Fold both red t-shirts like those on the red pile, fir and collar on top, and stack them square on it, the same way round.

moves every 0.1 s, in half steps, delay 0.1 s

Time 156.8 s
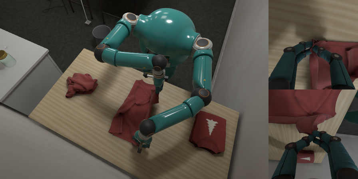C563 R535694349517598492528503596000t500494644i512506645m488505645e459656381 L511723278494599484407500537000t500506642i512492644m488492645e579665325

R470506516493504485500 L488498508493502494500
R459508521495504485500e437518535 L486496508495502494500
R450512525495504485500 L483496510495502494500
R446514526496506486500 L484496509495502494500
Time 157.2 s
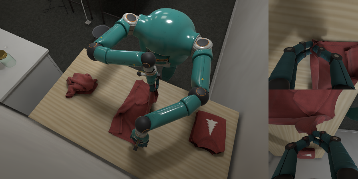C563 R529696352526596488531504595000t500494644i512506645m488505645e449659386 L508722280497598480408505539000t500506642i512492644m488492645e577664325

R446516526496506486500 L483498510495502494500
R448518525496504486500 L482498508495502494500
R451520524496504486500 L482498508494502492500
R457520521495504485500 L484500509494500492500
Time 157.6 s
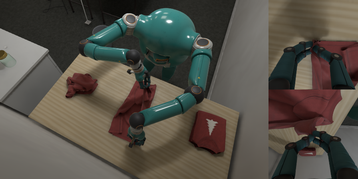C563 R517699358536592483535504593000t500494644i512506645m488505645e434666398 L504722281502597476409511540000t500506642i512492644m488492645e571663327

R462526519495506485500 L484504509494500492500
R463530516495506485500 L484506507492502492500
R467534515497506484500e458530569 L484508507492502492500t500496499
R470538516496506482500e466528570 L484510509494500492500
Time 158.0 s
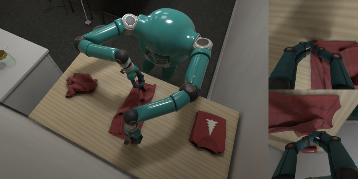C563 R508706362547586478540502592000t500494644i512506645m488505645e420674415 L500723283508595471410520540000t500506642i512492644m488492645e564663330

R473540514495504483500e468528571 L486510508494500492500
R474542511495504483500 L486510508492500492500t500496498i500504499m500504499
R478544510497506484500 L488512508492500492500
R484544507497506484500 L489512505494500492500t500495498
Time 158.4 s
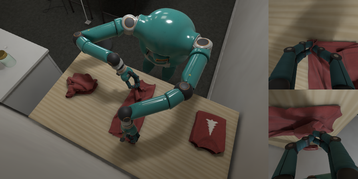C563 R503714365555579473543500590000t500494644i512506645m488505645e416679427 L498725285513593466412526539000t500506643i512492645m488492645e560664332

R489540505495504485500 L491512504495502494500m500505498
R491536504496502486500 L493510503495502494500i500505499
R495526502497502493500 L496508502
R496516502498502496500 L498504501498500496500
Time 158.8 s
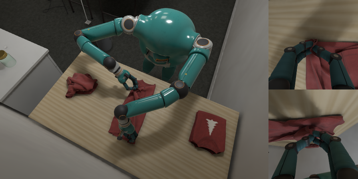C563 R501722366563572470545498589000t500494643i512506645m488505645e413685437 L496727285518591463414533538000t500506643i512492645m488492645e555666334

R500508500
Lt500494498
L500500500
Lm500506498
Li500506498
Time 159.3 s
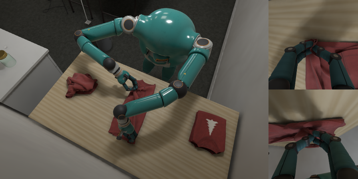C563 R501724366563571469546498589000t500494643i512506645m488505645e413686438 L496727285519591462414534538000t500506644i512492646m488492645e554666335

Lt500494497
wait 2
R500502500 L500502500
R500504500t500505497i500495498m500496498 Lt500495498i500505498
R500506500t500501500i500499500m500500499 L500502500t500499499i500502499m500502499
R498506501t500493501i500506501m500507501 L500502500t500507502i500495501m500496501
R498504501t500491502i500508501m500509502 L498502501t500509502i500494501m500494501
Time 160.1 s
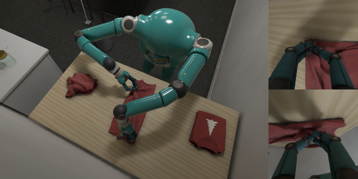C563 R501725366563571469546498589000t500494643i512506645m488505645e413687438 L496727285519591462414534538000t500506644i512492646m488492645e554666335

R498502501t500489502i500510501m500511502 Lt500511502i500491501m500491501
R498502501m500507501 L498500501m500494501
R498502501t500494500i500506500m500507500 L496500502t500506500i500494500m500494500
R498500501t500496500i500504500m500504500 L496500502501500502500m500496500
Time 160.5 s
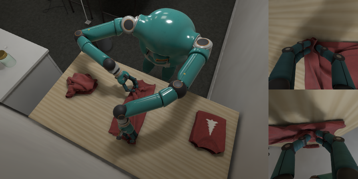C563 R500725366563571469546498589015t500483646i512515647m488515647e413687439 L496728286519591462414534538015t500517646i512485647m488485646e553667335

R493492503502500505500t500495500i500506500m500505500 L495492502500498504500t500505500i500495500m500494500
R488480508506500513500i500504500m500504500 L490482507501496508500i500496500
R484470509509500516500t500495500i500505500m500505500 L486470508504496509500t500505500i500494500m500494500
R481462511510500517500t500496500i500504500m500504500 L486462508504498509500m500496500
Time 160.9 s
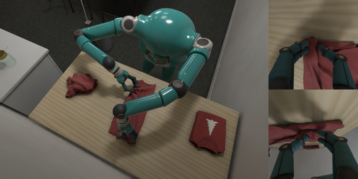C563 R499723367560574471546498589026t500478646i512521647m488521647e413684438 L494726286516591463412531537026t500522646i512479647m488479647e553666335

R482462508507500516500t500496500i500504500m500504500 L491462509505492511500t500504500i500496500m500496500
R485468507507498515500 L499466507506484513500m500498500
R487474506506498513500t500498500i500502500m500502500 L508470508508478512500t500502500i500498500m500498500
R489476505505498511500 L516470511508474512500
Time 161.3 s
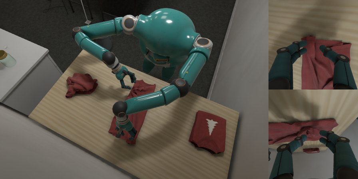C563 R494715369550583476546498589035t500473646i512526647m488526647e413676435 L492717289510594468407520530036t500527646i512474647m488474647e556661334

R491478504505498511500t500498500i500502500m500502500 L522470514508472514500t500501500i500498500m500498500
R491480504505498511500 L525470517508470514500t500501500m500499500
R490480502505500511500i500502500m500502500 L529472520508470514500t500502500m500498500
R492480501505500511500t500499500 L533474525508472514500i500499500m500499500
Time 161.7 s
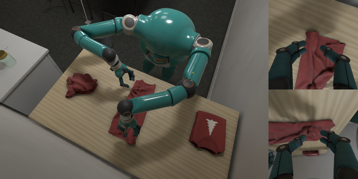C563 R492711370544588479545499589039t500471646i512527647m488527647e414674433 L496712292507596475401511512038t500528646i512473647m488473647e562658331

R493482503505498511500t500499500 L536476526508472514500t500502500i500498500m500498500
R495484502505498511500t500499500i500501500m500501500 L536478528509472511500m500499500
R495484502505498511500t500498500i500502500m500502500e507478482 L535480530509472511500m500499500
R496486502505498511500 L535482530508470514500t500501500m500499500
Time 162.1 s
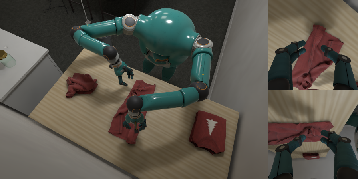C563 R490707371536591482545500590041t500470646i512529647m488528647e415670429 L503706298502598481400500491042t500530646i512471647m488471647e574655327

R498488501505500511500t500498500 L534484531508470514500t500502500i500499500m500498500
R500490500505500511500m500501500 L529488531509472511500
R499492498504498509500 L526494530510472509500i500499500m500499500
R499492498503498507500 L525494532511470506500
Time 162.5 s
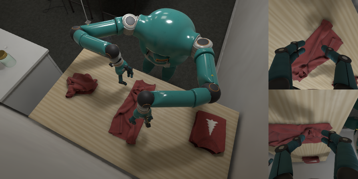C563 R490704371529595486544500590045t500468646i512530647m488530647e417667424 L510703305495599487405491469045t500532646i512470647m488470647e586654325

R500492500503500507500t500499500i500501500m500501500 L526494534511468504500i500499500m500499500e528490499
R501492502503500507500 L524494535512468501500
R502494499503500507500i500501500m500501500 L527494536512468501500t500501500i500499500
R500494500503500507500i500501500 L528498538510470502500i500499500
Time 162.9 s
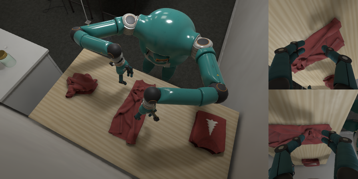C563 R490702371523596488543500590046t500468646i512531647m488531647e418665421 L516702312493600493416491447046t500532646i512469647m488469647e593653324

R500494500502500505500t500499500i500501500m500501500 L526496539511470504500i500499500m500499500
R500494500502500505500i500501500 L527496541511470504500i500499500
R502494499505500506500i500501500m500501500 L528498542512470501500t500501500i500499500m500499500
R502496499505500506500 L528498544512468501500
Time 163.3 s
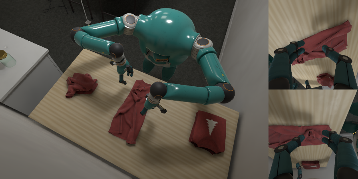C563 R489701371519598490543500590047t500467646i512531647m488532647e420663418 L522701321491600498431493428047t500533646i512469647m488468647e600653324

R502498499502500505500t500499500i500501500m500501500 L528498542511468504500i500499500m500499500
R500498500502500505500 L526498543511470504500
R500498500502500505500 L521500537510476502500
R500500500502500504500 L513500525507484501500
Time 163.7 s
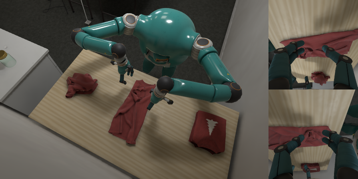C563 R490700371514599494543500590049t500466646i512532647m488532647e422662414 L528700332488599505452498413049t500533646i512468647m488468647e609652325

L508500514503492501500
hold
hold
hold
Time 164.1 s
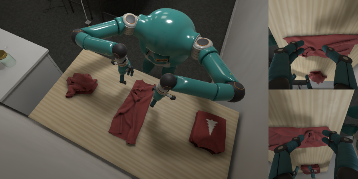C563 R490701371513599494543500590049t500466646i512532647m488532647e422662414 L529701335487599506457499410049t500533646i512468647m488467647e610652325

R496500500 L497500503
R492500501t500499500i500501500m500501500 L493500510499500498500m500501500
R485500505 L486500517e478488501
R475500509t500498500i500502500m500502500 L479502527498500496500t500499500i500501500
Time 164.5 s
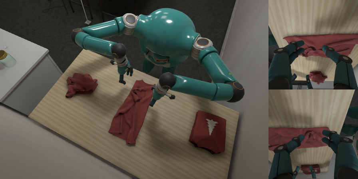C563 R488701371513599494543500590050t500466646i512533647m488533647e422662415 L528701336488599505457500410049t500533646i512468647m488468647e609652325

R468500512 L474504536498500495500t500495499i500503499m500503499
R464500514t500498500i500502500m500502500 L468506541498500495500t500497500i500503500m500503500
R464502512 L469512542498500495500t500497500
R464502512t500498500i500502500m500502500 L469514542498500495500i500503500m500502500
